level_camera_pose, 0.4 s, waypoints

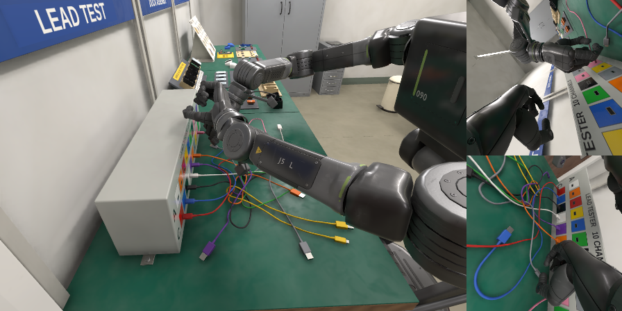R -57 399 672, -32 91 26, -46 9 -88, 6, tips 17 32 107, 18 62 108, 6 43 74, -10 40 66, -22 39 60. L -110 224 558, -91 -1 42, -41 22 -88, 10, tips 17 -29 106, 18 -65 108, 6 -43 74, -10 -40 66, -21 -39 60. Base. Camera 431, -1 56 83, 100 2 0
R486600418468591526454509412006t500500500i500500500m500500500r500500500l500500500 L472556389409499542459522412010t500500500i500500500m500500500r500500500l500500500 B500500500

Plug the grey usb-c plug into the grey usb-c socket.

R486603419482582555454542422006i500499500m500500499l501500500 Li500501500
